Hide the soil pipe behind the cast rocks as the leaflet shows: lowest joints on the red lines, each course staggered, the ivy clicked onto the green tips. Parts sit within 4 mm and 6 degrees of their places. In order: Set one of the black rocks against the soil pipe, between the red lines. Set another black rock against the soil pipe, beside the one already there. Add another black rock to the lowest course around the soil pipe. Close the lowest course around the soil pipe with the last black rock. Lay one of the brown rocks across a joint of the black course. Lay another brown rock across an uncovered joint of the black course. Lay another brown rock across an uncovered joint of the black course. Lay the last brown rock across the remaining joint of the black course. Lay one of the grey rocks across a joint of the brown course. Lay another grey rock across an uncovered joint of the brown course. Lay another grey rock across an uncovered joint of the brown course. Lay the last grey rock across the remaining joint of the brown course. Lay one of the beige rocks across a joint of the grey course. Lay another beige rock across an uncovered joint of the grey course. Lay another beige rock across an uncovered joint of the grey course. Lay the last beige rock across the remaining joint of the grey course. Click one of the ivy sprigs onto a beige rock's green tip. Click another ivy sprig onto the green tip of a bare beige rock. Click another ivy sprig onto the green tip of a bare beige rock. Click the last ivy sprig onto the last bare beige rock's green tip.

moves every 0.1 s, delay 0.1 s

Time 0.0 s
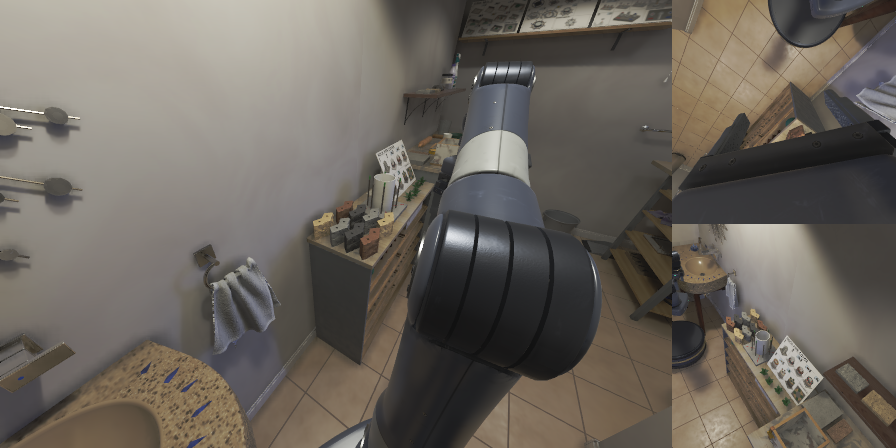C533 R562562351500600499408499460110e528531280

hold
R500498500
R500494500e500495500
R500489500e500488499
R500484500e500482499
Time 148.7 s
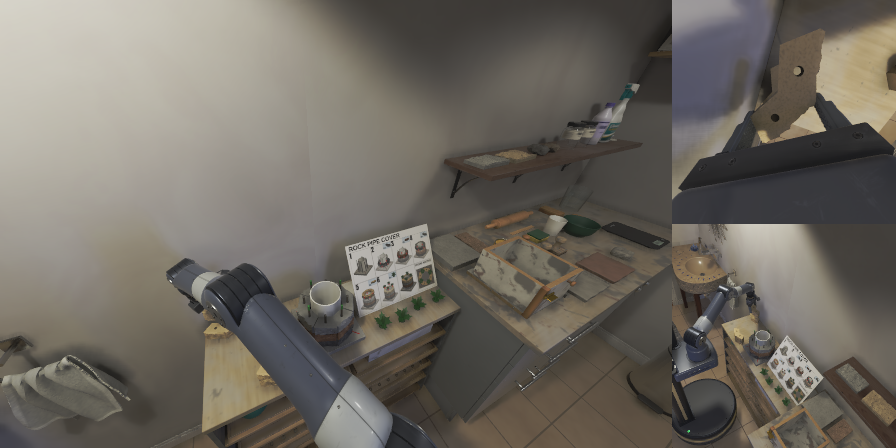C533 R400671374508599515585500447080e459580319

R553455496500517499500
R558463495500518499500
R563473495500519499500
R567485495500521499500
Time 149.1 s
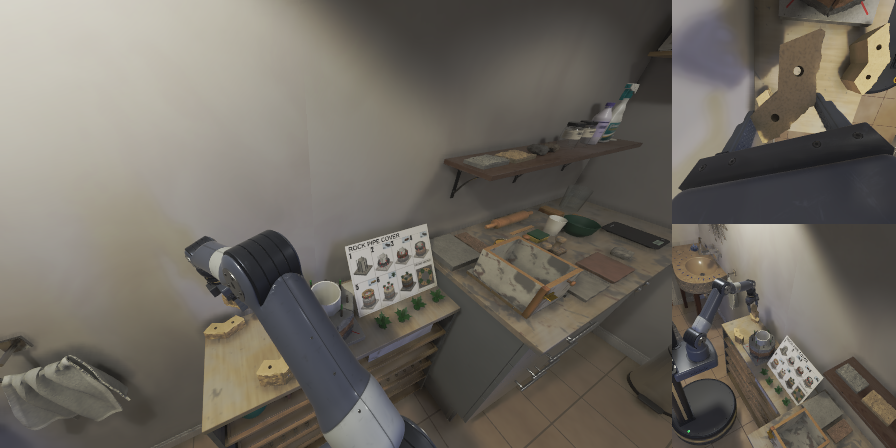C533 R423653372512599512569500428080e475559315

R569494494500522500500
R570498494500519500500
R569498494500514499500
R564498495500509499500
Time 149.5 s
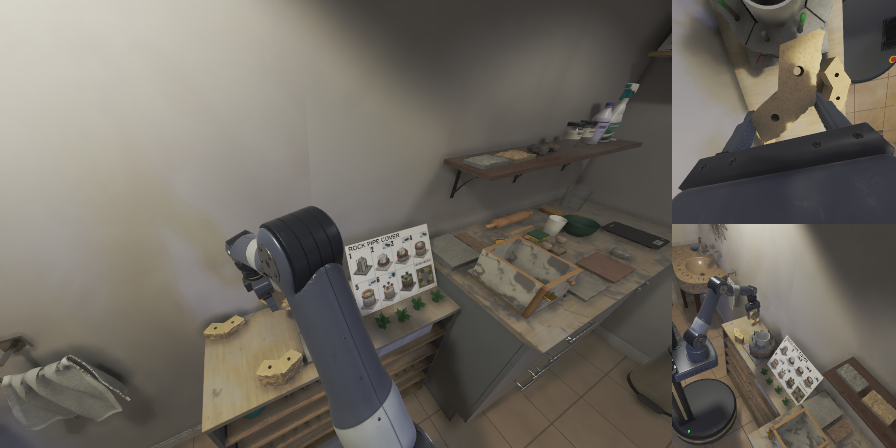C533 R452650371514599508544501410080e491547311

R558498495
R542498496
R525498498
R512500500
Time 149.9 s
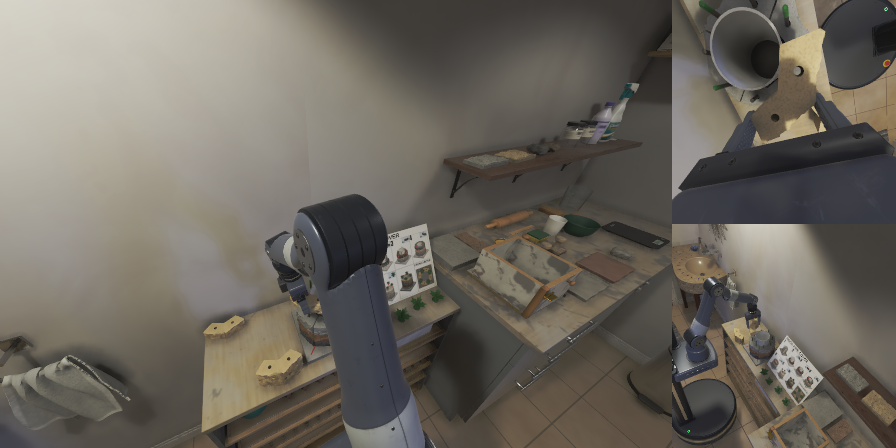C533 R475649369515599507537501407080e502541307

R504501499
R501500499500501499500
hold
R501499500
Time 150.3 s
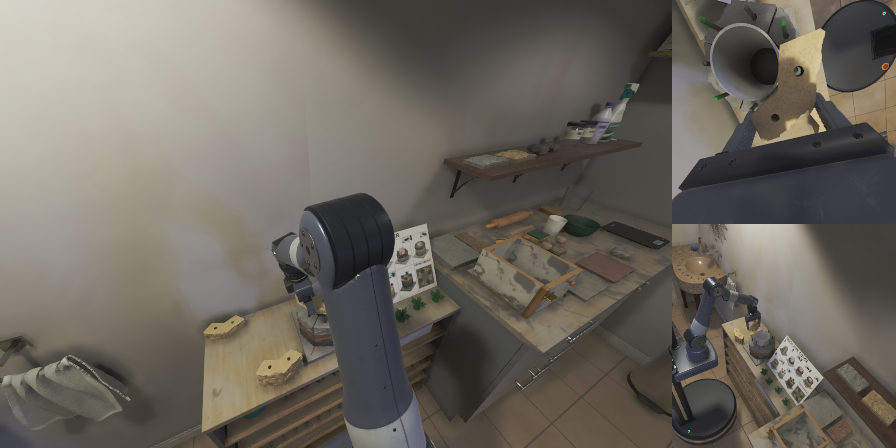C533 R478650369516599507536500407080e504541306

hold
hold
hold
R501501499
R501505499500499499500
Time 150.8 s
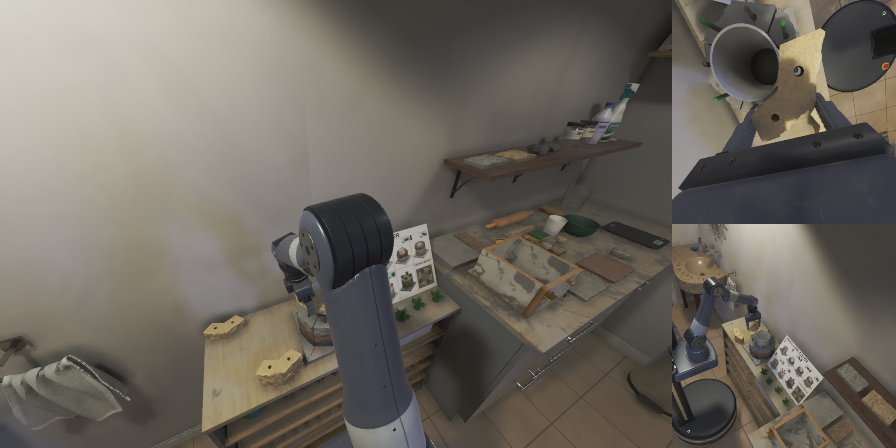C533 R478650369516598507536500407080e503541307

R501510499
R501513499500500500500
R501513499
R501514499
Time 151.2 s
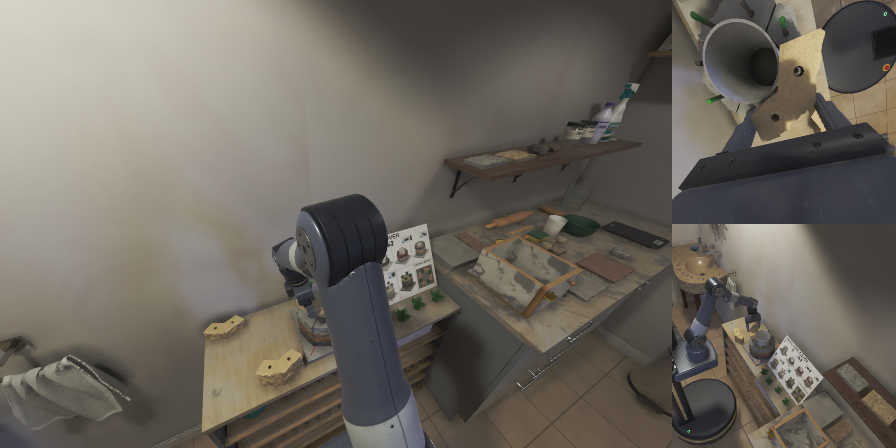C533 R478655369516598507537500407080e502542309

R500515499
R500516499
R500516498
R500514498
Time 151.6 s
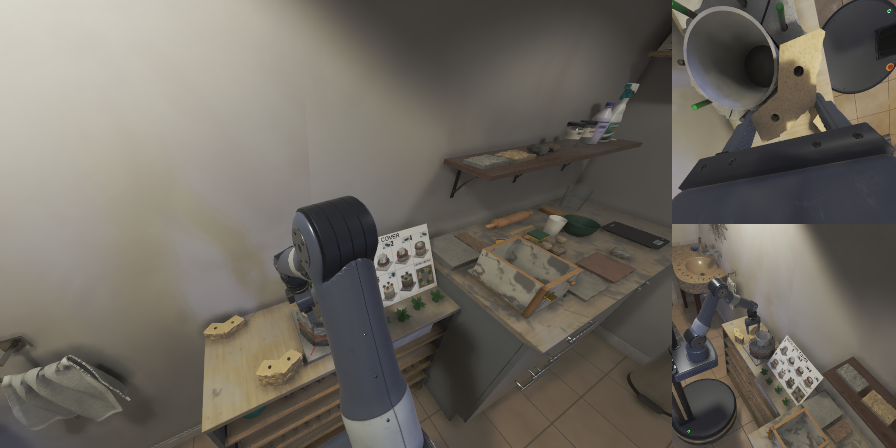C533 R478662369516598507536500407080e500545313

R500510498
R500505499
R500502499
hold
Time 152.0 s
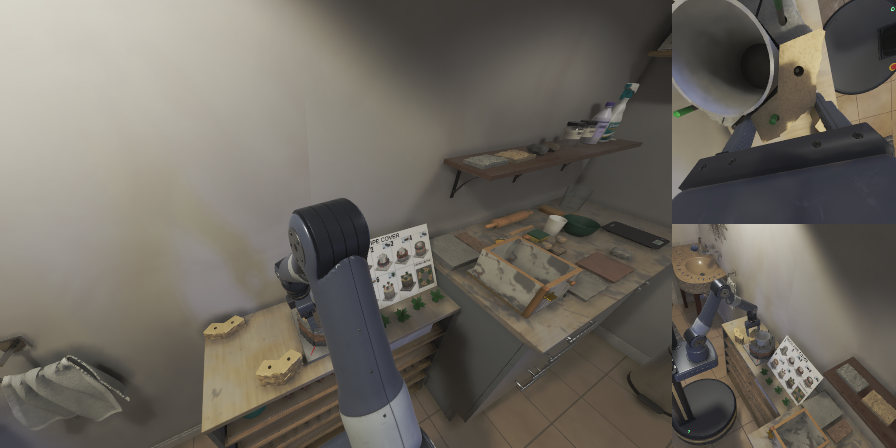C533 R478668369517598507536500407080e498547315

hold
R501500499500500501514
R501499499500500501511
hold
hold
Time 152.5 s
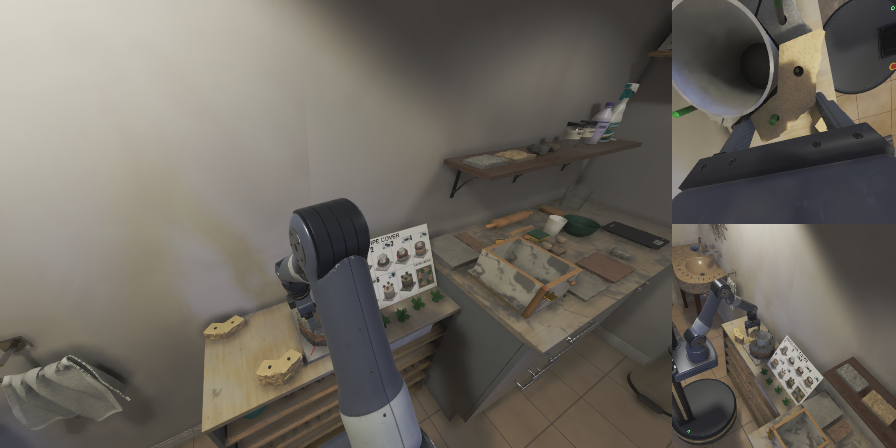C533 R478668369516598507536500407089e498547315

hold
hold
hold
R500491500
R500480500
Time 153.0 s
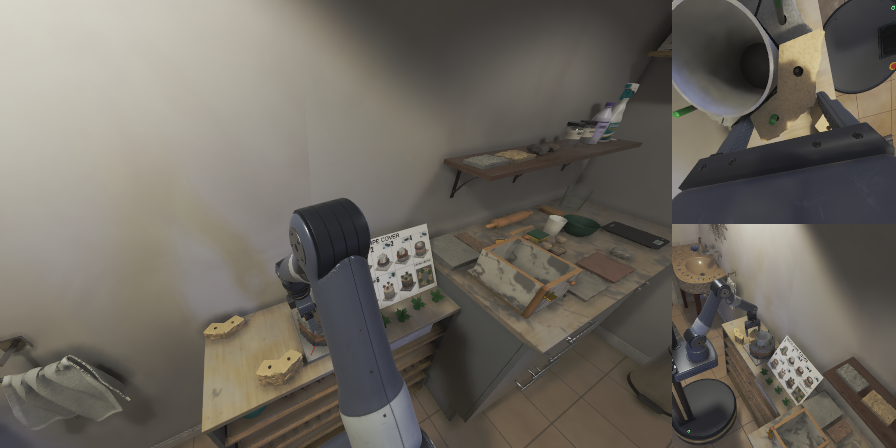C533 R478667369516599507536500407091e498547315

R501467499
R500460499500499500500
R493467500500497500500
R483483501499493499500
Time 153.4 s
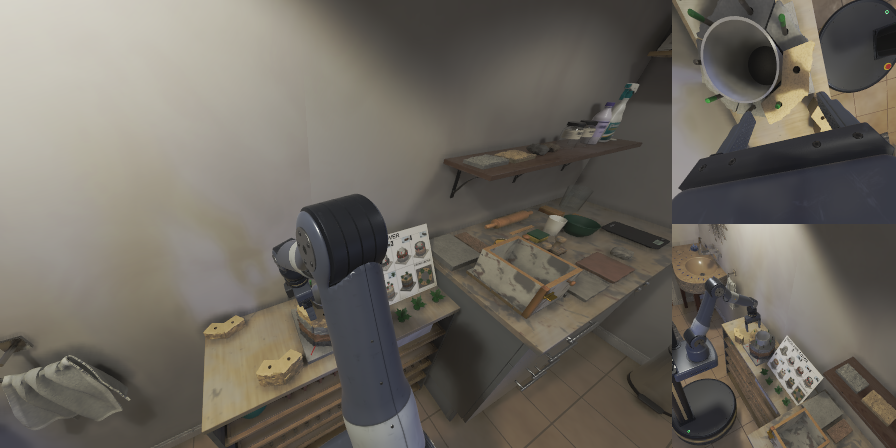C533 R477653369515599507537501407091e502542309

R466493503500488499500
R452498504500483500500
R441500505500480500500
R437500505500479500500
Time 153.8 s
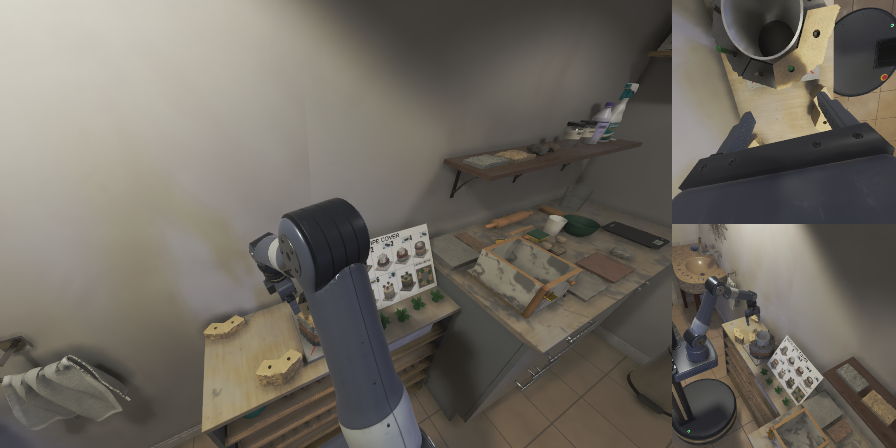C533 R460650370515598510556500417091e497543308

R436500505500479501500
R435500505500479501500
R437501505500480500500
R436503505500480501500
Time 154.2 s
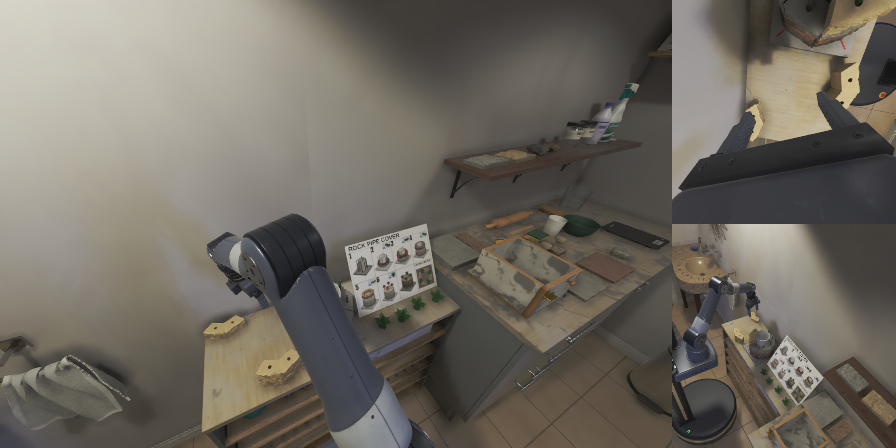C533 R432650372511598514579499439091e483552312

R437511504500484501500
R439522504501488501500
R445534504501493501500
R453542504500497501500
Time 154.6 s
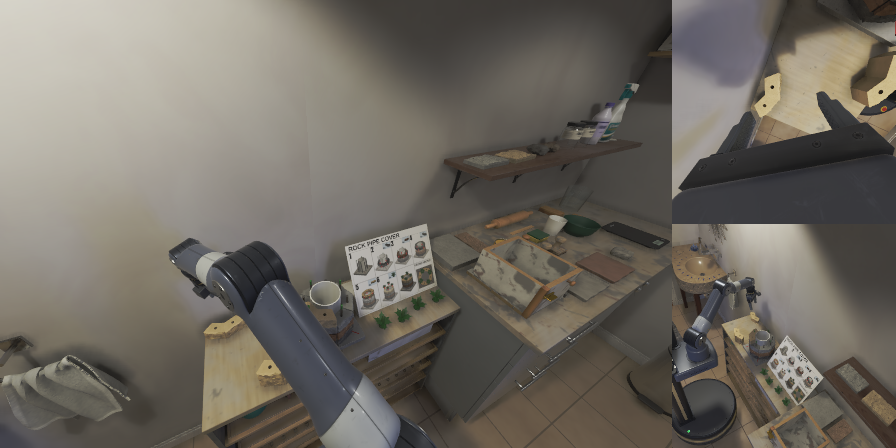C533 R405657374508598516591499458091e467568316

R464551503
R475556503
R488552502
R498544501
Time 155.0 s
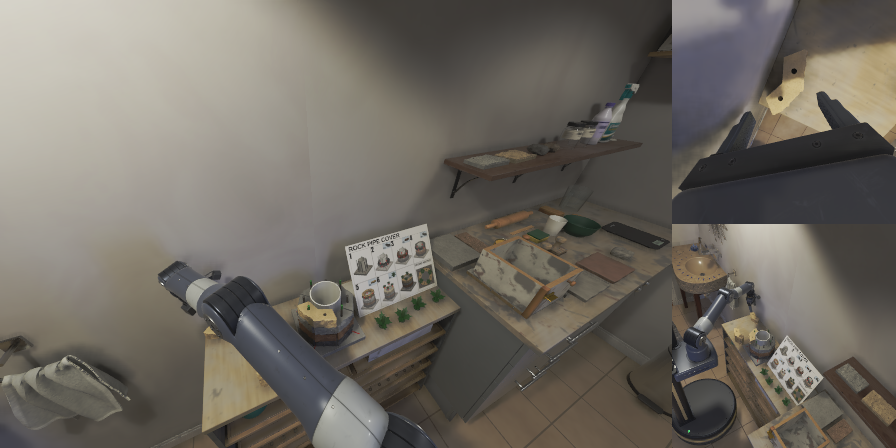C533 R390680375508599515591499459091e454592321

R502532500
R502519500
R501508500
R501503500
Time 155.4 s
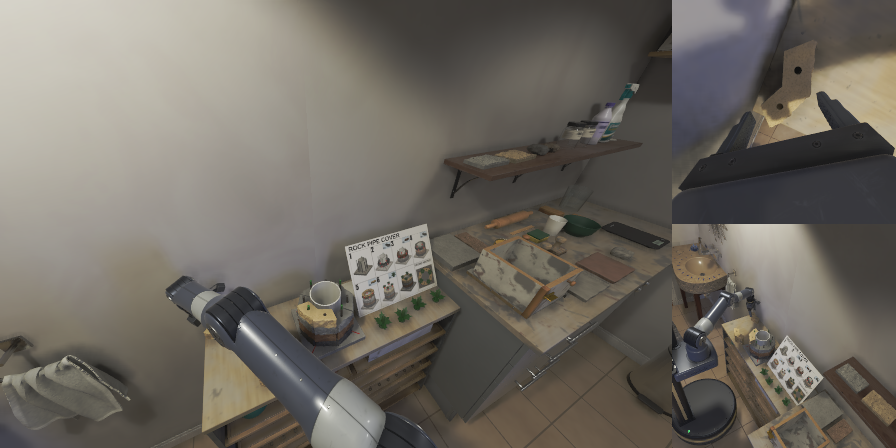C533 R390692375507599516591500459091e451602322

hold
hold
hold
R502503499
R502508499
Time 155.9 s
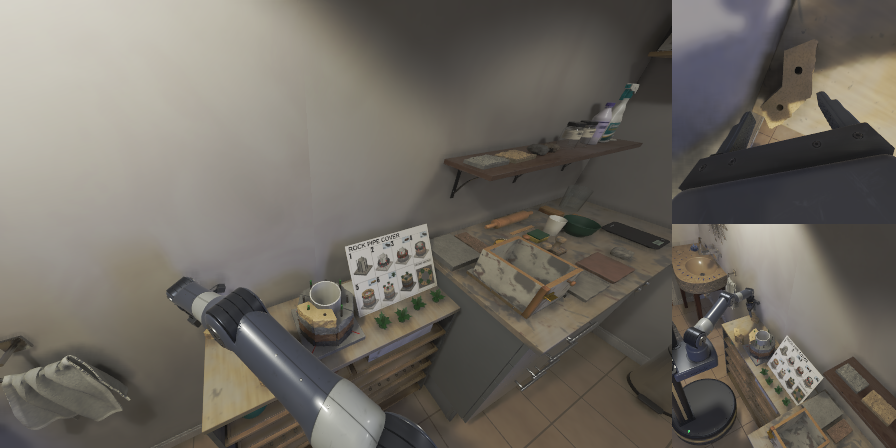C533 R390693375507599516591500459091e451602322

R502516499
R502520500
R501517500
R501510500
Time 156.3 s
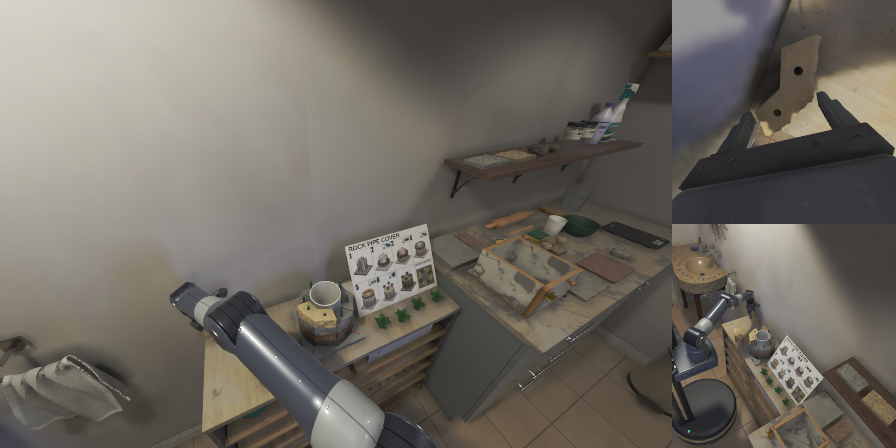C533 R390700375507599516591500459091e450606323

R501504499
hold
hold
hold
R501499500500500500472
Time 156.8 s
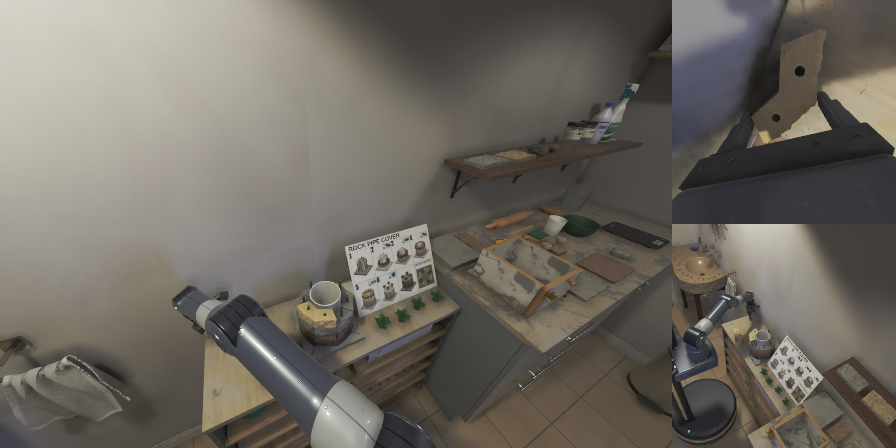C533 R390703375507599516591500459091e450609323

hold
hold
hold
R501493500
